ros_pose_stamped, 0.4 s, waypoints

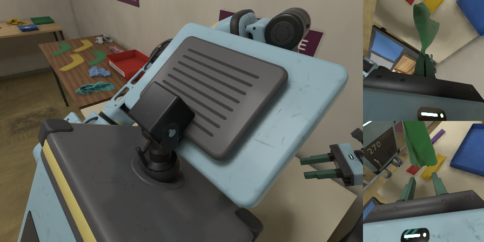R 540 -152 246, -52 71 -47, 81 59 0, 41. L 456 -51 411, 8 -19 -98, 93 37 0, 2. Base. Camera 0 -194 714, 53 58 -62, 75 -66 2
right_pose: {position: {x: 0.5395, y: -0.1523, z: 0.2462}, orientation: {x: -0.388, y: -0.765, z: -0.234, w: 0.459}}
right_gripper: {position: 0.0412}
left_pose: {position: {x: 0.4557, y: -0.0510, z: 0.4113}, orientation: {x: 0.559, y: 0.823, z: -0.057, w: 0.087}}
left_gripper: {position: 0.0019}
base: {forward: 0.0000, left: 0.0000, turn_left: 0.000}

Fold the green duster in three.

right_pose: {position: {x: 0.5106, y: -0.1256, z: 0.2269}, orientation: {x: -0.363, y: -0.760, z: -0.231, w: 0.487}}
right_gripper: {position: 0.0382}
left_pose: {position: {x: 0.4558, y: -0.0508, z: 0.4113}, orientation: {x: 0.558, y: 0.823, z: -0.058, w: 0.088}}
left_gripper: {position: 0.0029}
